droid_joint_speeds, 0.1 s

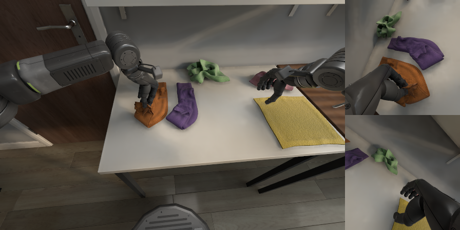R joints 83 81 -64 116 -115 66 -138, 511 -387 113, 8 0 -100, 99 -7 8, 52, tips 15 13 124, 21 80 125, 4 80 125, -13 81 122, -28 83 109. L joints 102 26 -89 89 85 -77 25, 535 52 67, -27 21 -94, -73 59 34, 0, tips 14 -37 125, 23 -51 126, 6 -52 126, -13 -47 122, -28 -50 109. Torso joints 174. Base. Head -5 42. Camera 164 -9 467, 61 -6 -79, -9 -100 1

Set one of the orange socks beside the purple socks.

[0.00, 0.00, 0.00, 0.00, 0.00, 0.00, 0.00, 0.46, 0.000, 0.000, 0.000, 0.000, 0.000, 0.000, 0.000, 0.000, 0.000, 0.000, 0.000, 0.000, 0.000, 0.000, 0.000, -0.03, -0.29, -0.07, -0.45, 0.02, -0.11, -0.12, 1.00, 0.000, 0.000, 0.000, 0.000, 0.000, 0.000, 0.000, 0.000, 0.000, 0.000, 0.000, 0.000, 0.000, 0.000, 0.000, 0.000, 0.000, 0.000, 0.00, 0.00, 0.00]
